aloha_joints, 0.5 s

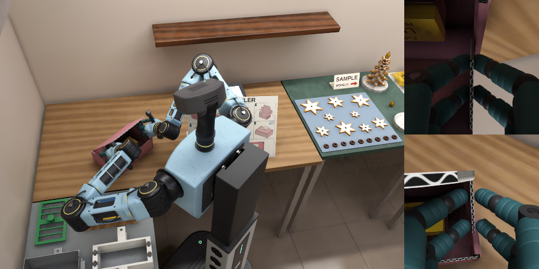R joints 113 25 -129 132 -147 85 34, 485 -107 142, 84 -11 -53, -9 -99 6, 5, tips 18 -11 130, 19 11 131, -19 12 131, -19 -9 131. L joints 64 43 -80 130 -157 90 173, 493 106 133, 74 0 -67, -1 100 -1, 0, tips 18 7 130, 19 -6 130, -19 -6 131, -19 7 130. Torso joints 713. Base. Camera -423 657 1351, 41 -54 -73, -78 -62 3
[1.118, 0.758, -1.390, 2.271, -2.738, 1.565, 3.012, 0.00, 0.018, 0.007, 0.130, 0.019, -0.006, 0.130, -0.019, -0.006, 0.131, -0.019, 0.007, 0.130, 1.967, 0.443, -2.251, 2.305, -2.569, 1.483, 0.601, 0.05, 0.018, -0.011, 0.130, 0.019, 0.011, 0.131, -0.019, 0.012, 0.131, -0.019, -0.009, 0.131, 0.713, 0.000, 0.000, 0.000]

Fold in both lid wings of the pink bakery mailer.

[1.117, 0.757, -1.391, 2.270, -2.741, 1.565, 3.016, 0.00, 0.019, -0.010, 0.122, 0.019, 0.017, 0.116, -0.019, 0.018, 0.116, -0.019, -0.014, 0.118, 2.140, 0.727, -2.302, 2.473, -2.463, 1.327, 0.374, 0.20, 0.018, -0.019, 0.130, 0.019, 0.020, 0.131, -0.019, 0.020, 0.131, -0.019, -0.019, 0.131, 0.713, 0.000, 0.000, 0.000]
